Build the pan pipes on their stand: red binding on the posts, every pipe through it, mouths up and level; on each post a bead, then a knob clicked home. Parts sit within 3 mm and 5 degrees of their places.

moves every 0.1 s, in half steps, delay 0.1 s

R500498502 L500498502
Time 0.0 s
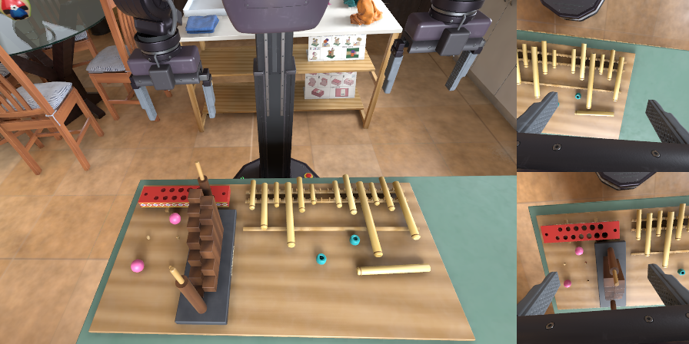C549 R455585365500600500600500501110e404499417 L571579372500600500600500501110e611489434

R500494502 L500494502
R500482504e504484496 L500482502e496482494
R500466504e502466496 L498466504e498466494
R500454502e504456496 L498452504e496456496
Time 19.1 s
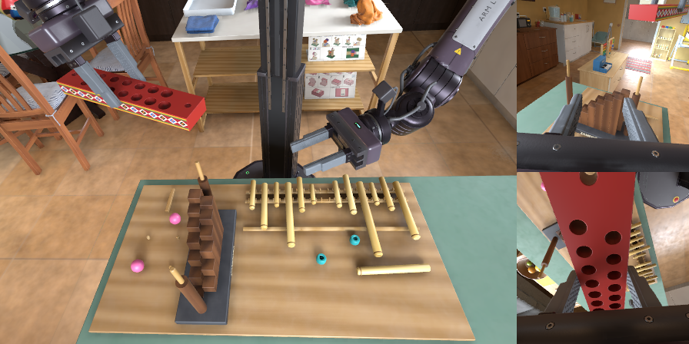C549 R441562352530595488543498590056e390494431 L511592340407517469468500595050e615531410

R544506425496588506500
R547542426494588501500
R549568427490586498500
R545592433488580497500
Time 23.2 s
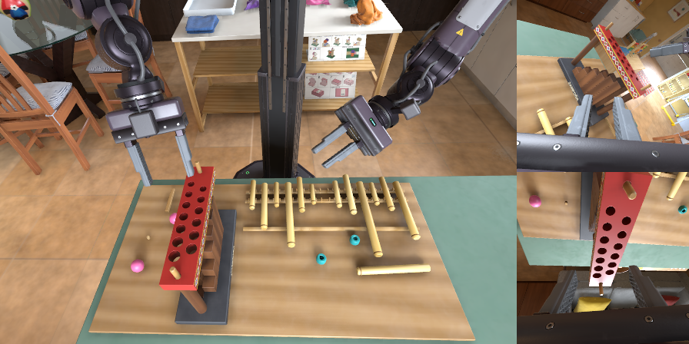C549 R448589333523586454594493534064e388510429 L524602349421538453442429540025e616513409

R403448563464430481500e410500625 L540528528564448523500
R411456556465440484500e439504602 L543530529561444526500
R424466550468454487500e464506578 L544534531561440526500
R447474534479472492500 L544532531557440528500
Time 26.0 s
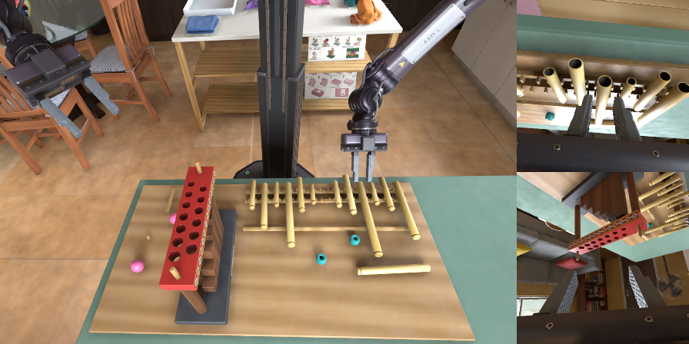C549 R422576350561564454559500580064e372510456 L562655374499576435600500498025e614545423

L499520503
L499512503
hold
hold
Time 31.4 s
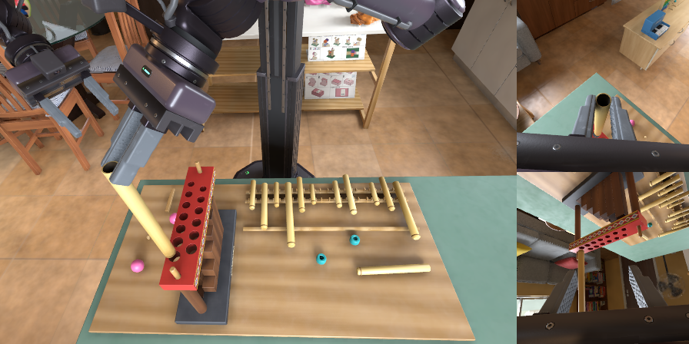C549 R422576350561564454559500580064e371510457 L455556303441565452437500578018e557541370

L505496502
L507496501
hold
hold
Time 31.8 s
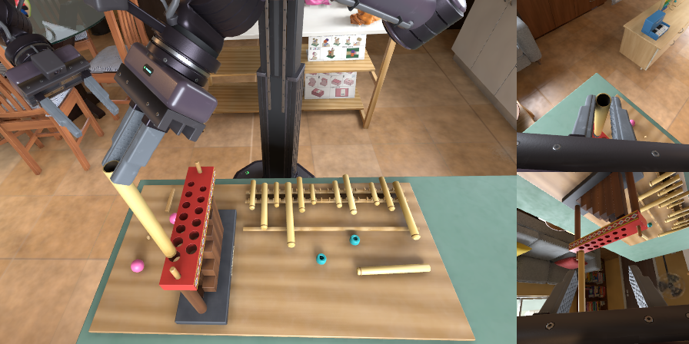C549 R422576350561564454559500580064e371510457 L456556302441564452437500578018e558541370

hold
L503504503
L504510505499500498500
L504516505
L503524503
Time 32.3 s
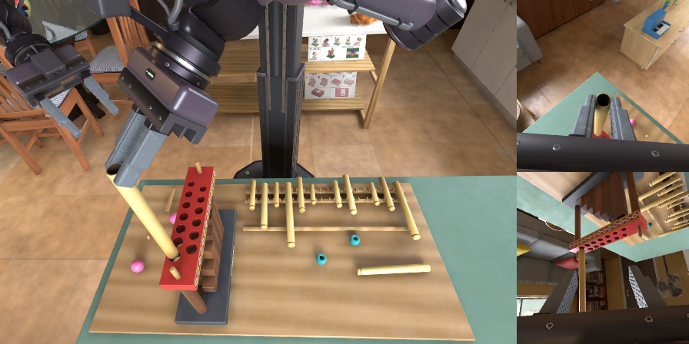C549 R422576350561564454559500580064e371510457 L456558303441565452437501578018e558542371

L503536503
L503550503
L503564501
L503576501
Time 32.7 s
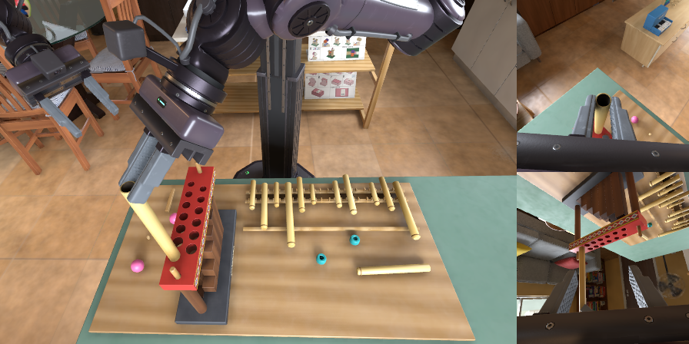C549 R422576350561564454559500580064e371510457 L456569303441565452437501578018e560546373

L503580503
L503580503e500534520
L503582503
L502580504
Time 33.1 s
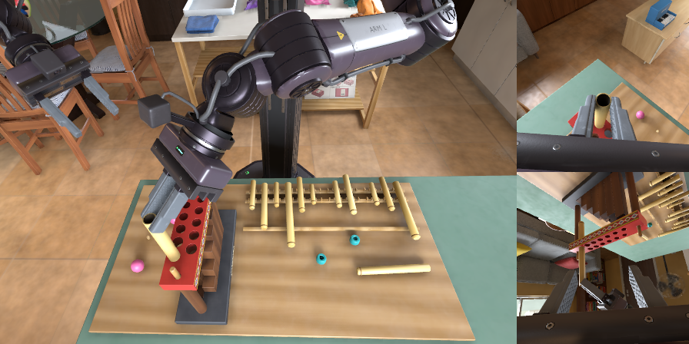C549 R422576350561564454559500580064e371509457 L457585303441565452437501578018e562551376

L503578501
L503574501
L502558504
L502536504
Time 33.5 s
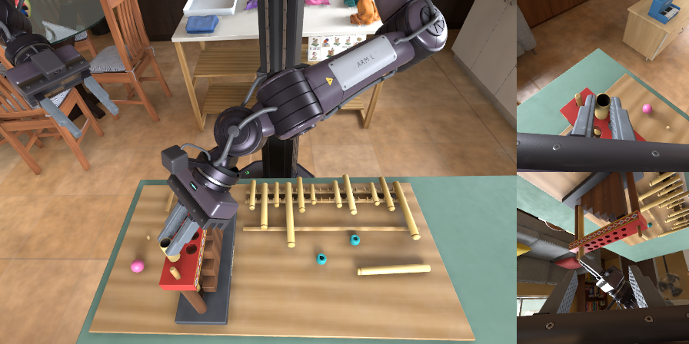C549 R422576350561564454559500580064e371509457 L457604303441565452437501578018e561557380

L503516503
hold
hold
L503500501500500500500
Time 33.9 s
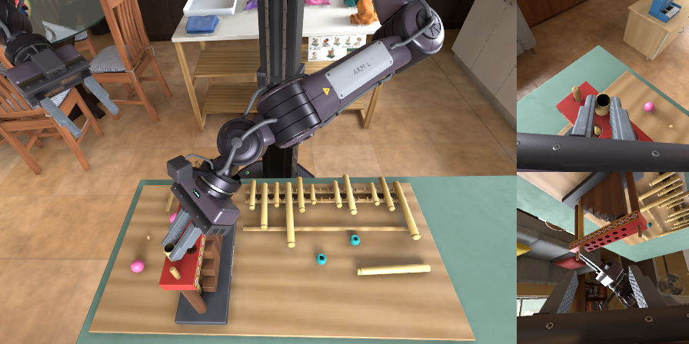C549 R422576350561564454559500580064e371509457 L457606303441564451437501578018e561558380

hold
L503500501500500500510
L503500501500500500507
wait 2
L501500502
hold
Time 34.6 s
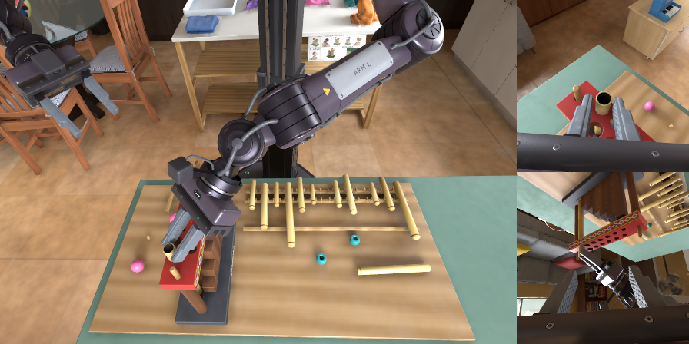C549 R422576350561564454559500580064e372509457 L457606302441565452437501578025e561558380

L502494504
L507486506
L510474509
L515456511
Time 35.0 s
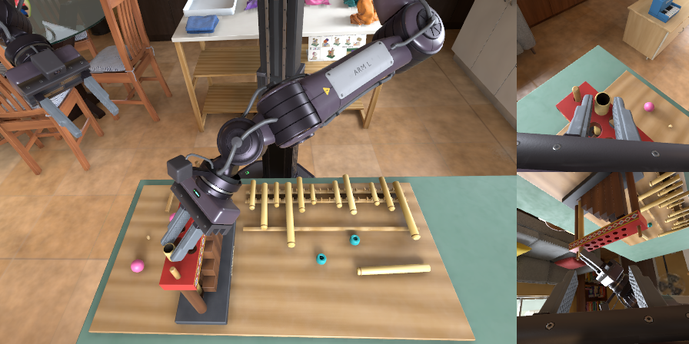C549 R422576350561564454559500580064e371509457 L457605303441565452437501578025e562558380

L520444517502498499505
L535452537507492497500
L550472561514484496500
L562502584521476493500
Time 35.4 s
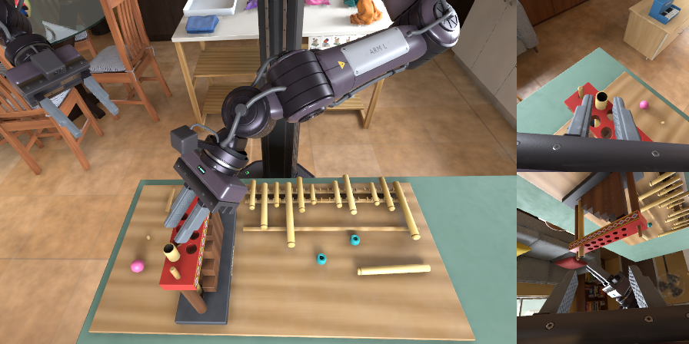C549 R422576350561564454559500580064e371509457 L463594309444567451434499575025e571556382

L572528598526470489500e532518530
L574546601526468489500
L574556601522470491500
L570562598520472491500
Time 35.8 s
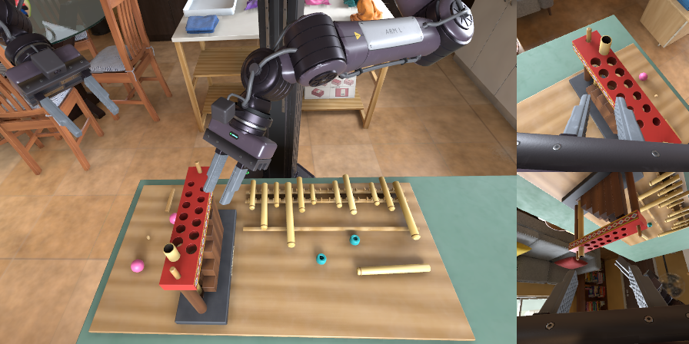C549 R422576350561564454559500580064e372509457 L478601330459579454419492557030e580559389

L569566596518472490500
L568570597516472491500
L567574595516470491500
L565576592515470489500
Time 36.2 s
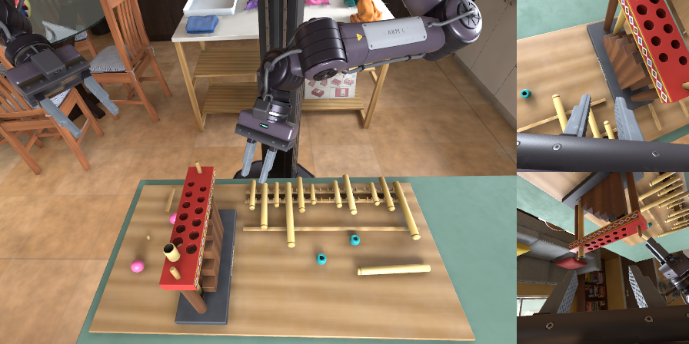C549 R422576350561564454559500580064e372509457 L493616351474586457408491538030e588561398

L563580591515470489500
L558586586512468488500
L555590577512466488500
L543586560509472492500
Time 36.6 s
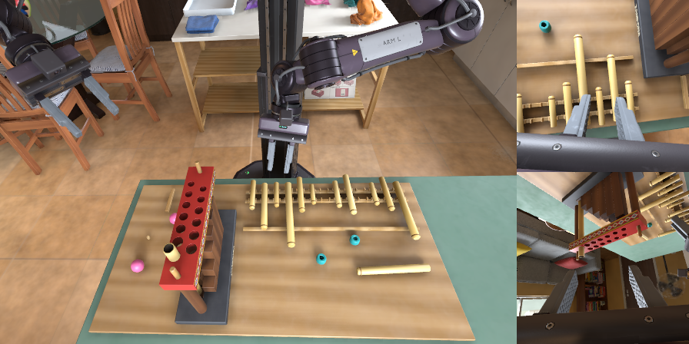C549 R422576350561564454559500580064e372509456 L506634370492592462401497514030e592564407

L529574542506482493500
L515552520
L503530507
L501512502500500500500
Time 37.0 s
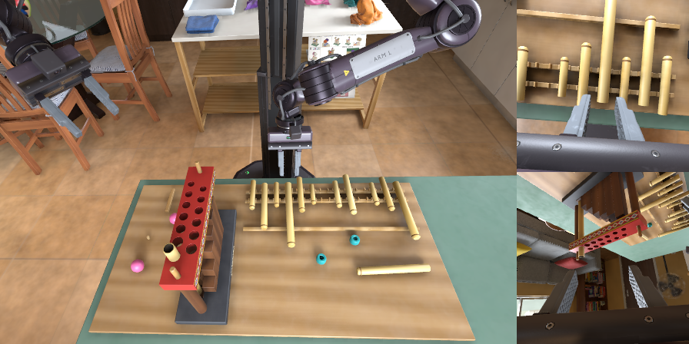C549 R422576350561564454559500580064e372509456 L512648377500594465400501502030e592564406

hold
hold
hold
hold
hold
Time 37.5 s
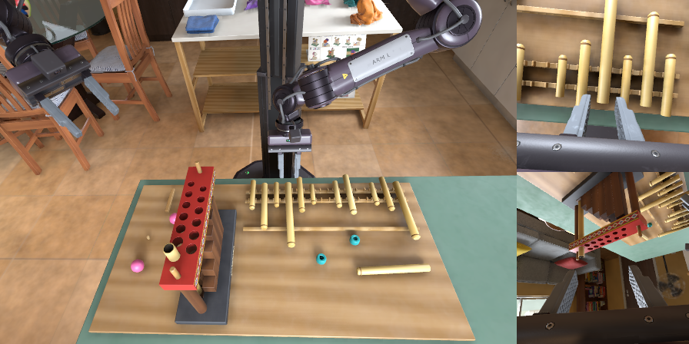C549 R422576350561564454559500580064e372509456 L511649377500594465400501502030e592564406

L500502500
hold
hold
hold
L500514504
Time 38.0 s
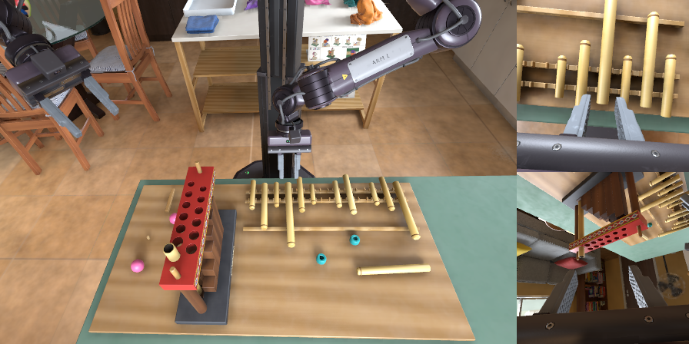C549 R422576350561564454559500580064e372509456 L511649377500594465400501502030e592564406

L500530504
L501540502499500503500
L502542499
L503532501
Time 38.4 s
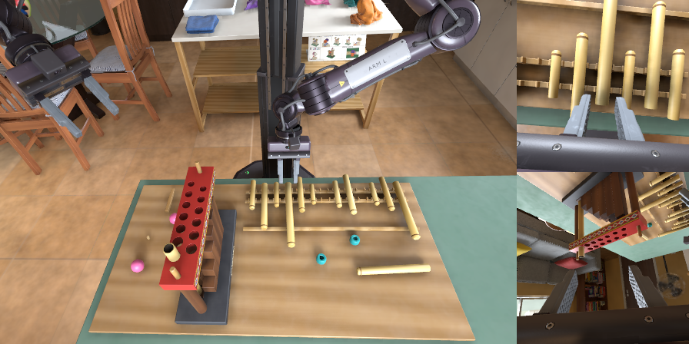C549 R422576350561564454559500580064e372509456 L511656377499594465400500502030e591564404

L501520502500500500500
hold
hold
hold
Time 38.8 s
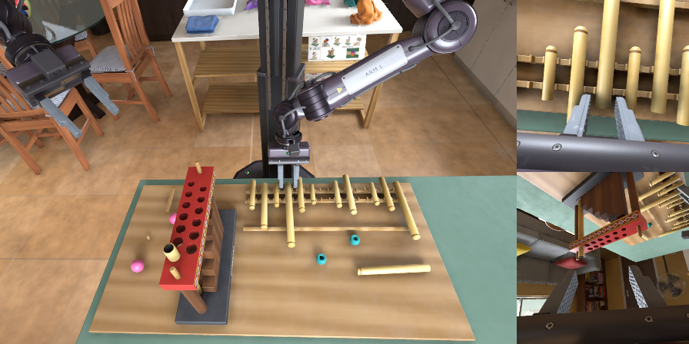C549 R422576350561564454559500580064e372509456 L511660377499594465400500502030e589564403

L501500502500500500470
hold
hold
L501498502
hold
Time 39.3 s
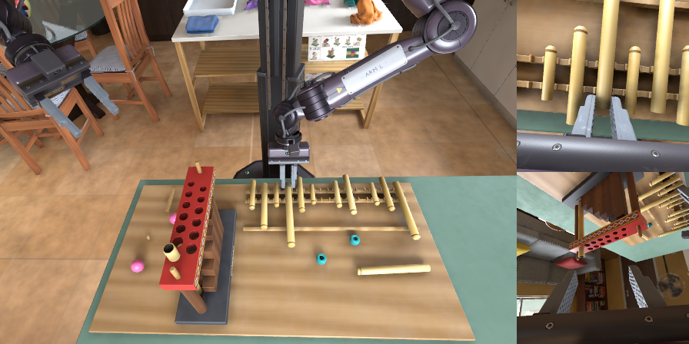C549 R422576350561564454559500580064e372509456 L511660377499594465400500502017e589564403

hold
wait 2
L501486502
L501466502498498501500
L497430499497494503500
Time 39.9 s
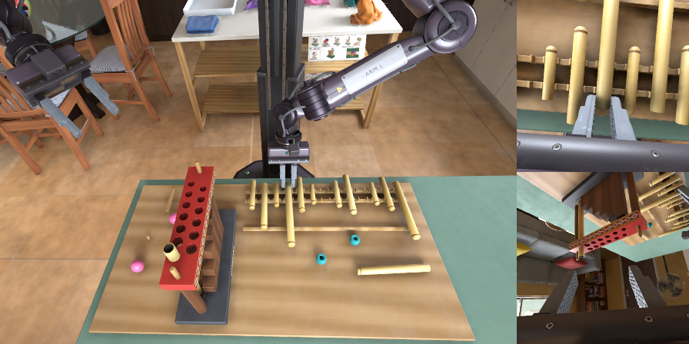C549 R422576350561564454559500580064e372509456 L511658377499594465400500502017e590564403

L493398490497488508500
L483382477494474518500
L476380465490458528500e495538561
L470380454487446536500e483550566
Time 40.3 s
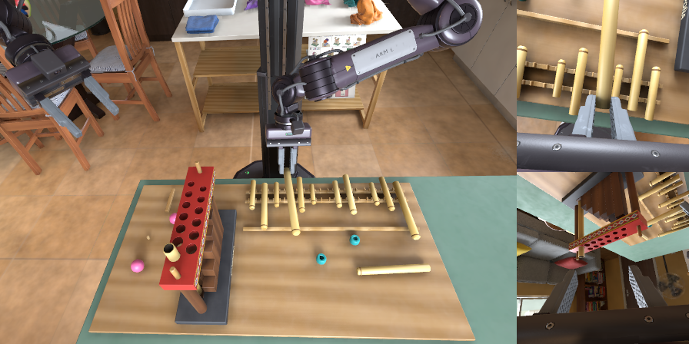C549 R422576350561564454559500580064e372509457 L508636373495592461401489487017e593567413

L466384447486440543500e468550562
L463386440488440549500e451552554
L460390437491444550500e435552541
L456392432492446551500e424546521
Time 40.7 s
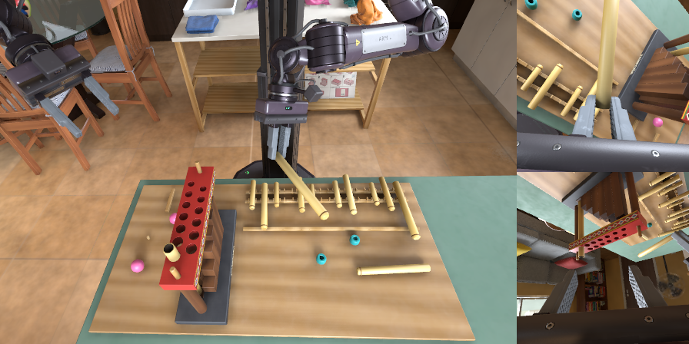C549 R422576350561564454559500580064e372509456 L500611361485585449425456450017e582579426

L455396430494448553500e425534497
L453398426495450554500e429522476
L451400425498452555500e440510456
L450402424499454559500e446500445
